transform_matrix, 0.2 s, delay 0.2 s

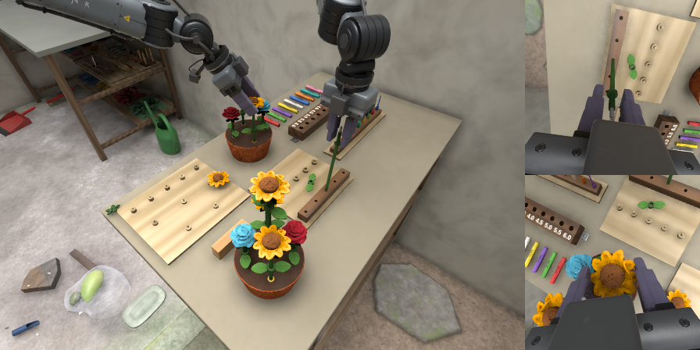R 86 32 200, 14 53 -84, 92 -38 -8, 55. L 293 168 203, 2 -4 -100, -87 -50 0, 24. Base. Camera 723 -150 601, -67 22 -71, 32 95 -2
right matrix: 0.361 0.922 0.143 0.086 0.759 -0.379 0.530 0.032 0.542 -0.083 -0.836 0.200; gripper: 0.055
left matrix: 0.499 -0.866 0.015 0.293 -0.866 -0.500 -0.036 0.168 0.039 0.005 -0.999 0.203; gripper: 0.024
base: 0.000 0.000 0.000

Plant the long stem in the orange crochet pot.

right matrix: 0.362 0.921 0.141 0.086 0.761 -0.380 0.527 0.031 0.539 -0.083 -0.838 0.200; gripper: 0.074
left matrix: 0.500 -0.866 0.016 0.293 -0.865 -0.500 -0.036 0.168 0.040 0.004 -0.999 0.203; gripper: 0.000
